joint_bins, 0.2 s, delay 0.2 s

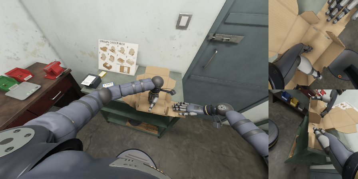R joints 32 55 -49 85 102 -57 -70, 489 -275 842, 2 8 -100, 26 96 9, 30, tips 55 104 74, 27 143 97, 4 154 102, -18 145 98, -40 123 85. L joints 56 8 -70 78 55 -96 48, 466 -19 890, -59 15 -79, -77 19 61, 96, tips 15 12 123, 21 -106 124, 4 -105 125, -13 -107 122, -28 -104 102. Torso joints 765. Base. Head 15 50. Camera 120 20 1473, 62 17 -76, 26 -97 0

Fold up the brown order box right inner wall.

125 126 129 119 128 131 124 80 128 128 128 128 128 128 128 128 128 128 128 128 128 128 128 130 129 130 133 130 124 130 254 128 128 128 128 128 128 128 128 128 128 128 128 128 128 128 128 128 128 128 128 128
